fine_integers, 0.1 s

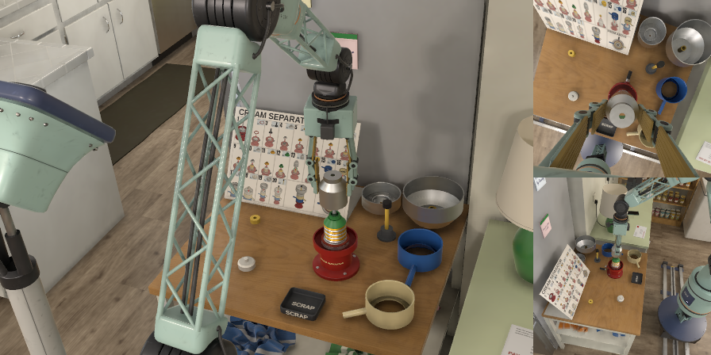R 638 -346 1013, 2 0 -100, -30 -95 -1, 72. Base. Camera -825 -172 1992, 84 0 -54, -6 -100 -8
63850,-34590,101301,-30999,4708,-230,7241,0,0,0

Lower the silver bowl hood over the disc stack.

63712,-34623,100701,-31052,4719,-65,6482,0,14,-1
